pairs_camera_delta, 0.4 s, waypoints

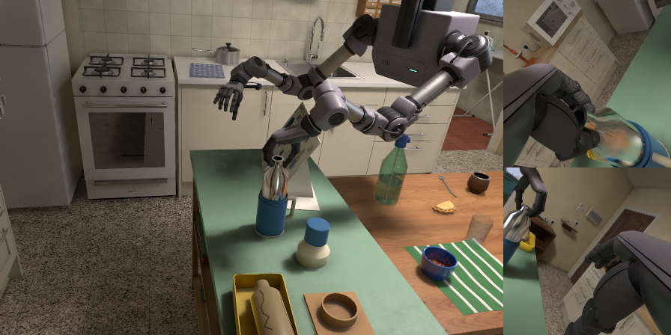R -75 -202 1457, -19 97 -12, -13 -15 -98, 96, tips 15 -13 123, 26 104 125, 5 106 125, -16 106 122, -40 103 103. L 83 -16 1157, -20 89 42, 94 30 -19, 26, tips 13 -30 123, 22 -68 125, 5 -73 127, -12 -64 122, -32 -65 109. Base. Camera 1582, 8 -88 -46

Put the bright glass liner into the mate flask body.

R: position x=-1 y=+0 z=+0 rotation rx=+0.0 ry=+0.0 rz=+0.2 thumb thumb_x=+0 thumb_y=+0 thumb_z=+0 index index_x=+0 index_y=+2 index_z=+0 ring ring_x=+0 ring_y=-1 ring_z=+0 little little_x=+0 little_y=+0 little_z=+0 | L: position x=-1 y=+9 z=+5 rotation rx=+0.3 ry=+0.0 rz=+0.0 grip=-14 thumb thumb_x=+6 thumb_y=-34 thumb_z=-15 index index_x=-1 index_y=+15 index_z=-4 middle middle_x=+0 middle_y=+18 middle_z=-6 ring ring_x=+0 ring_y=+1 ring_z=+0 little little_x=+0 little_y=+0 little_z=+0 | base forward=+0 left=+0 turn_left=+0.0
